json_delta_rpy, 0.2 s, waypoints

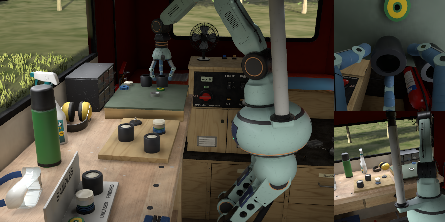R 414 -247 107, -1 0 -100, 94 -34 -1, 65, tips 0 -41 147, 35 20 147, -35 20 146. Base. Camera 184 1693 609, 10 -94 -33, -99 -11 0

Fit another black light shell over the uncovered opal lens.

{"arm": {"position": {"x": 0.0, "y": 0.0, "z": -3.0}, "rotation": {"roll": 0.0, "pitch": -0.1, "yaw": 0.0}, "thumb": {"thumb_x": 0.0, "thumb_y": 0.7, "thumb_z": 0.4}, "index": {"index_x": 0.3, "index_y": 0.3, "index_z": 0.1}, "middle": {"middle_x": 0.0, "middle_y": 0.4, "middle_z": 0.7}}, "base": {"forward": -0.1, "left": 0.2, "turn_left": 0.0}}
